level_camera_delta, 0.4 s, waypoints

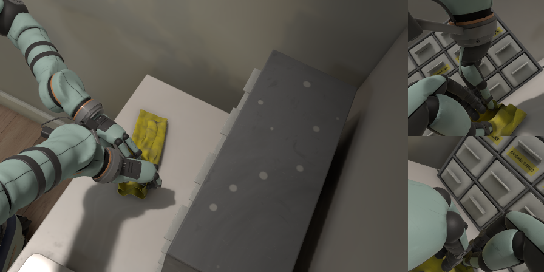R 7 836 356, 22 97 7, 97 -21 -10, 0, tips 13 33 105, 18 40 105, 5 41 106. L -35 835 392, 49 72 -50, -67 67 32, 12, tips 13 -27 104, 18 -51 105, 4 -51 105. Camera 874, 13 86 49, 99 -14 0

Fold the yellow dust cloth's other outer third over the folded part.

R500500500t502520492i498488494m499493496 L503517497t500500500i500500500m500500500
